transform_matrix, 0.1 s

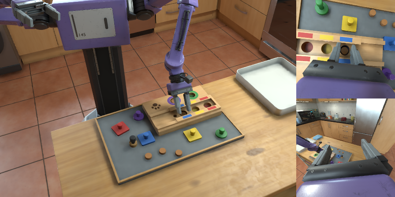R 435 -124 480, 74 66 -15, 67 -72 18, 94. L 534 359 65, 56 11 -82, 20 -98 0, 33. Camera 1353 145 901, -74 6 -67, 12 99 -4
right matrix: -0.013 0.673 0.740 0.435 0.237 -0.717 0.656 -0.124 0.971 0.184 -0.150 0.480; gripper: 0.094
left matrix: 0.805 0.198 0.559 0.534 0.163 -0.980 0.114 0.359 0.571 0.000 -0.821 0.065; gripper: 0.033

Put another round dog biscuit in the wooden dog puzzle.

right matrix: -0.013 0.672 0.741 0.435 0.237 -0.718 0.655 -0.124 0.971 0.184 -0.150 0.480
left matrix: 0.813 0.181 0.554 0.561 0.149 -0.983 0.103 0.340 0.563 -0.001 -0.826 0.092; gripper: 0.048
